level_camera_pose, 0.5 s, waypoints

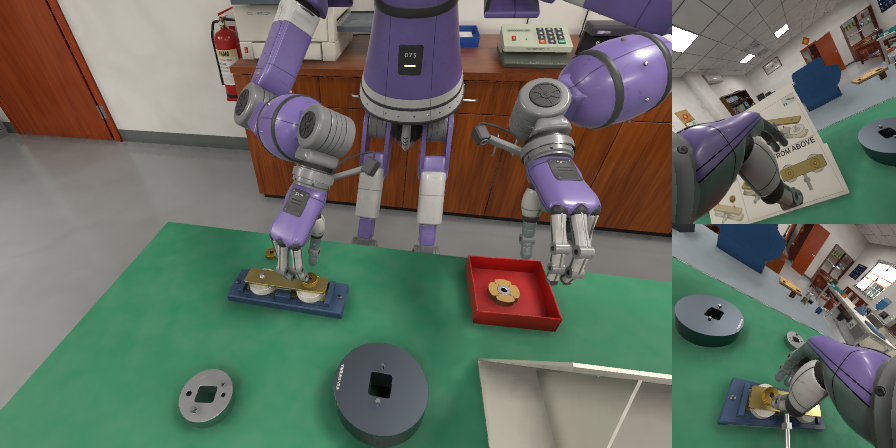R -72 444 416, -1 100 0, -54 0 -84, 21, tips 15 29 125, 25 64 126, 6 66 125, -10 40 64. L 259 362 333, -7 91 -41, -2 41 91, 66, tips 15 -6 124, 24 -87 126, 6 -87 125, -10 -40 66. Base. Camera 534, -3 65 76, 100 5 0
R482611354499600500446500416021t500500500i500500500m500500500r500500500 L565590333493591459498541591066t500500500i500500500m500500500r500500500 B500500500

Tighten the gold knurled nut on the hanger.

R482611354500600500494500400036t500492499i499509500m500506500r500500502 L565591333493591459498541591066m500501500
